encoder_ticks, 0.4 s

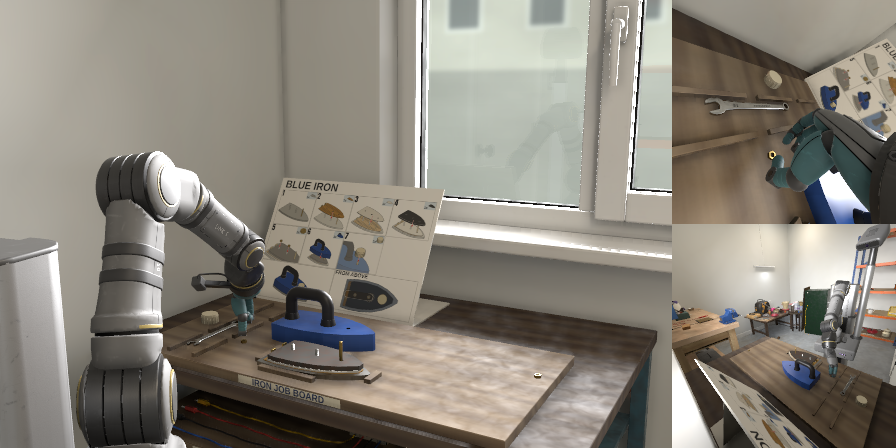R joints -33 18 -24 106 39 26 -45, 528 135 36, -1 -1 -100, 90 44 -1, 11, tips 14 23 90, 14 56 92, 5 37 62. Torso joints 424. Base. Camera -578 -574 498, 89 42 -19, 42 -91 -1
1675,2257,1770,3254,2490,2344,1533,11,14,23,90,14,56,92,5,37,62,424,0,0,2048

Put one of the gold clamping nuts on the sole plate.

1774,2288,1835,3224,2618,2427,1265,11,14,23,90,14,56,92,5,37,62,421,0,0,2048
